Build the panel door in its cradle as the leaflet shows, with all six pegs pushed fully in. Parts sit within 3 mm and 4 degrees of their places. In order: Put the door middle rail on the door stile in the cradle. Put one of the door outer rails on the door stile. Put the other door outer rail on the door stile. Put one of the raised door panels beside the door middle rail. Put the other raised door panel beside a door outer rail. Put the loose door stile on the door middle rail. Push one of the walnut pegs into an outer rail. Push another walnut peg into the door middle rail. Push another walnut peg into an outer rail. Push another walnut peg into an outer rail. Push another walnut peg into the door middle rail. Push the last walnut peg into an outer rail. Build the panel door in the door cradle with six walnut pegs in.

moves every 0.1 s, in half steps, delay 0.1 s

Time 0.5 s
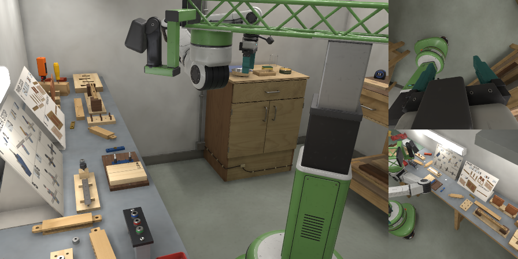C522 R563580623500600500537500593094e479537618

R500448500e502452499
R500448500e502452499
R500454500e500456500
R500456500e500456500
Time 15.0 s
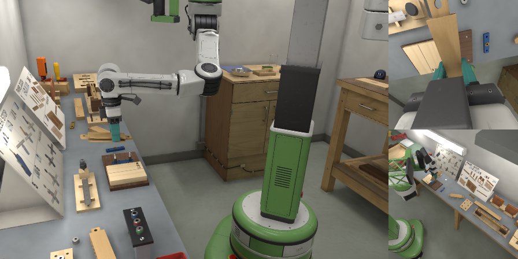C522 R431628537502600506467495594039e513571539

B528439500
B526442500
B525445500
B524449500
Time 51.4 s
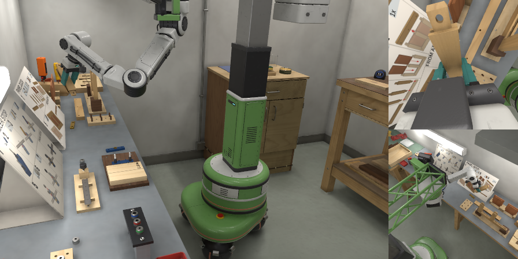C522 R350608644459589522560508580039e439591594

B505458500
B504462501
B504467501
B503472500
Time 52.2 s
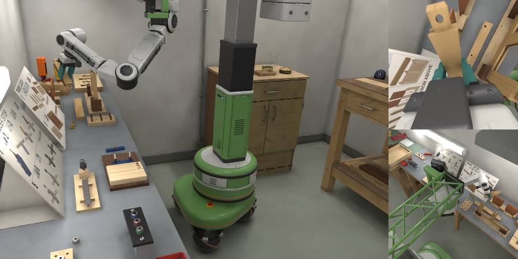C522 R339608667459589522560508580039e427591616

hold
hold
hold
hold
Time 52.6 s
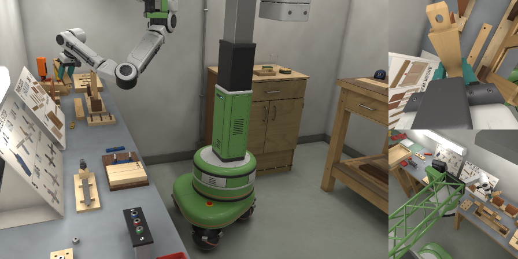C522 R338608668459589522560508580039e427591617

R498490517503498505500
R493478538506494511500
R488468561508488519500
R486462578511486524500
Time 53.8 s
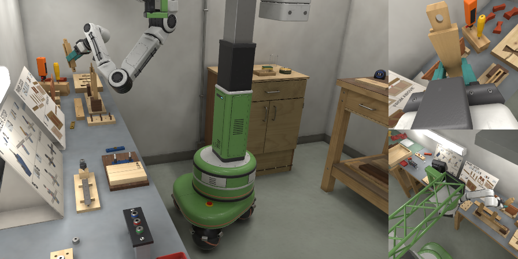C522 R335593713418556512522511597039e415605642

R513510579508470523500e487534582
R519518576507470521500e493532583
R526528573507468517500e498530585
R529538566506466515500e502528588
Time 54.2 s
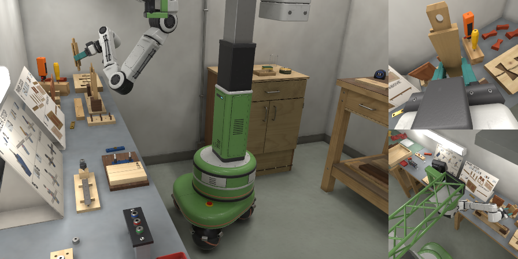C522 R339596729410543496499506600039e413611660

R532548563505466513500e511528587
R534554559505466513500e536538596
R535560552504468512500e556540595
R532562542502472508500e559534580
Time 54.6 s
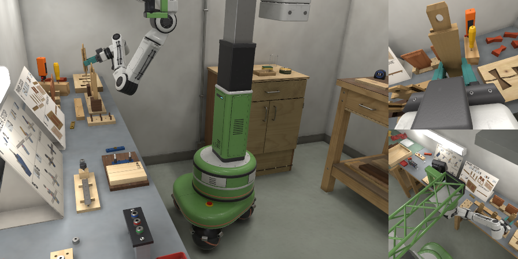C522 R346608741410536475474501597039e420619679

R521554525500482504500e549524553
R512540514499492503500
R505522504
hold
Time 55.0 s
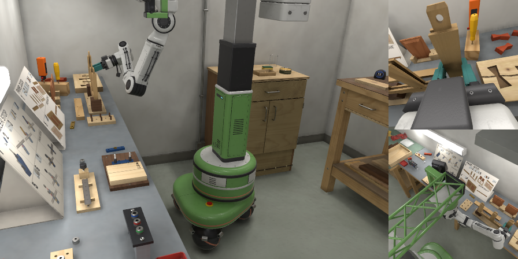C522 R349616745411534468466500594039e427622686

hold
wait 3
R498498501
hold
R498500501
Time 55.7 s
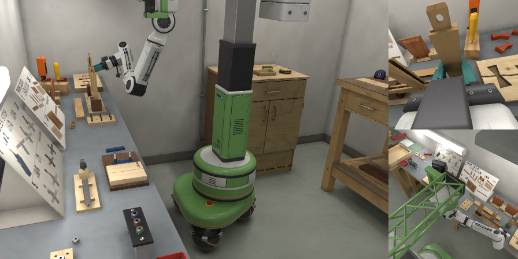C522 R348616745412534468466500594039e427622686

hold
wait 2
R502510499
R502522499
R502530499
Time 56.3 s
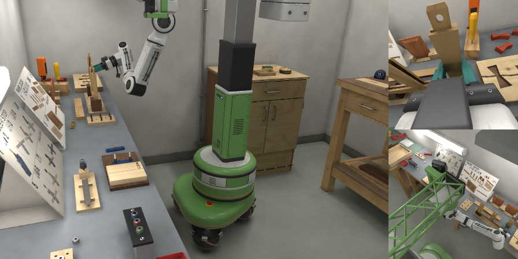C522 R348617745412534468466500594039e427622686

R500530500
R500530500
R500526500
R500516500
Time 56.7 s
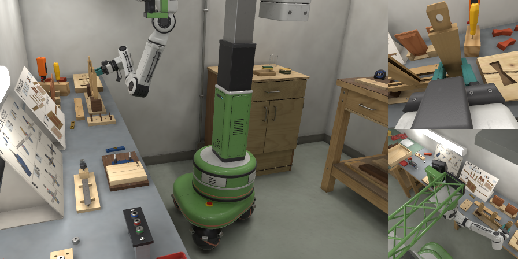C522 R349624745412534468466500594039e431623686

hold
hold
R500500500502500499515
hold
hold
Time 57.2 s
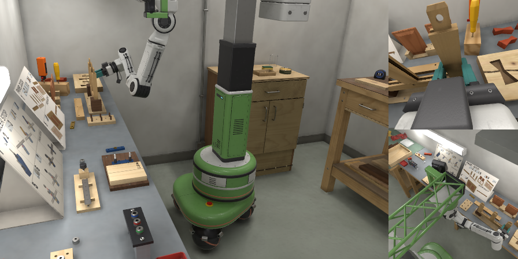C522 R349626745412534468466500594039e432624686

hold
hold
hold
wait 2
R517494507
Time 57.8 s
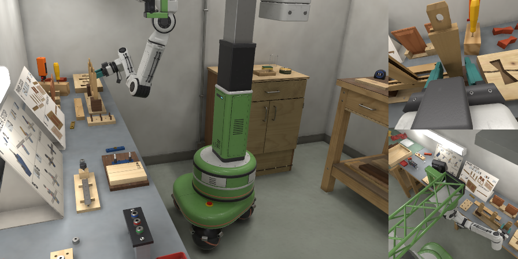C522 R349626745412534468466500594054e432624686

R535482515498502501500
R547460527498504508500
R542438536497508515480
R526420543496512522500e477490508
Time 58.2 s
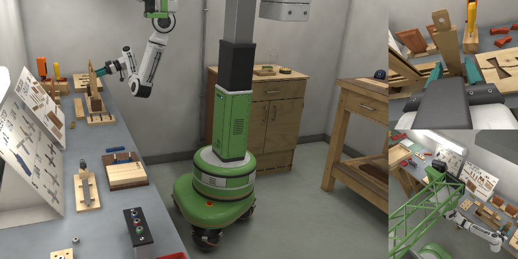C522 R356620749410531470468499595054e433624688

R505408543496516530500e462486502
R492402541495520532500e460484497
R488402536492524532500e463486490
R482406526489526526500e465486478
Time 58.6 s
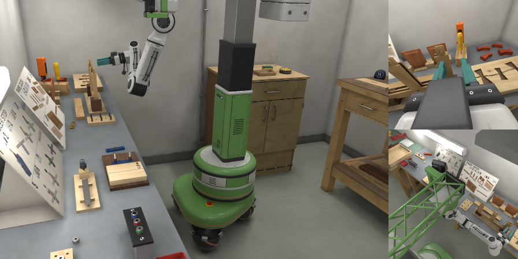C522 R357603757403513479479497598034e427622688

R476414515485530519500e466486466
R471426502484532509500e466484450
R468442488483532502500e466480437
R467458477481532494500
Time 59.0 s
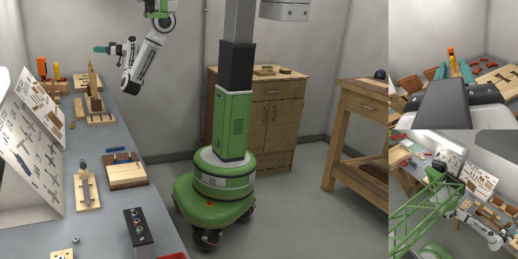C522 R352584760400499503502506600034e418618678

R466474466478530489500
R466486459477528483500
R469496455478526480500
R470504453479524477500e465448419
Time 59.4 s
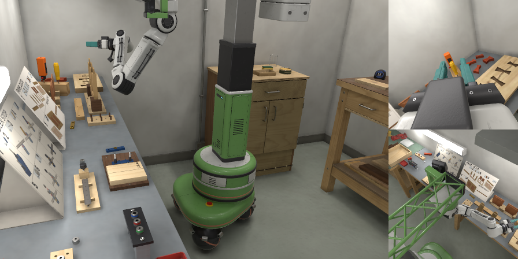C522 R346579754402507521522519596034e412613666

R471510450479522475500e465442419
R470514445479520473500
R473516446479518473500
R475520445479518473500
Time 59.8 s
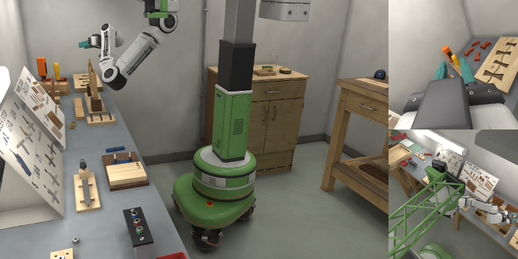C522 R339581743410528533541528587034e406601649

R474522444478518471500
R475524441479516470500
R478524442479516470500
R478526442479516470500
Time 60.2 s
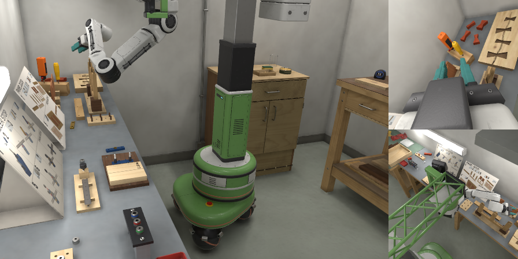C522 R334585731422550537557532576034e402589636

R478528439478514471500e488442461
R478530439478514471500
R480528438479514470500
R480528438479514470500
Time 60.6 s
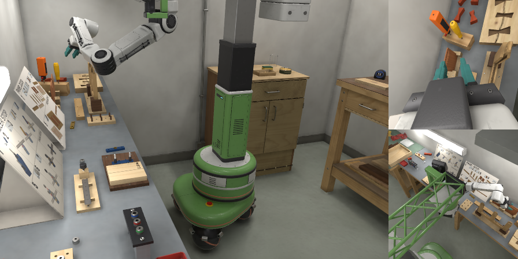C522 R328592717441573535573529562034e399575627

R480530438478512471500
R480532438478512471500
R481532435478512471500
R483530434477510469500
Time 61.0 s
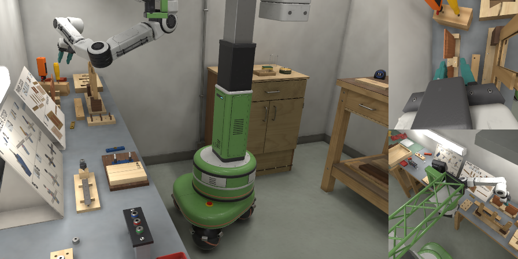C522 R324599703461588526583521551034e396568626

R481530435477510469500
R481530435478512471500
R483532434478512471500
R483534439479510473500e472468524
